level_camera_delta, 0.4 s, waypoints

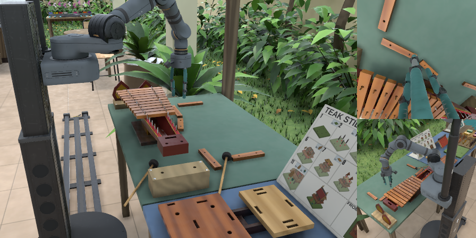R 10 487 1529, -1 100 -1, 100 0 -4, 56. Base. Camera 614, 0 38 93, 100 0 0

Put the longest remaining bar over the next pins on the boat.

R483568568501463500500 B500500500
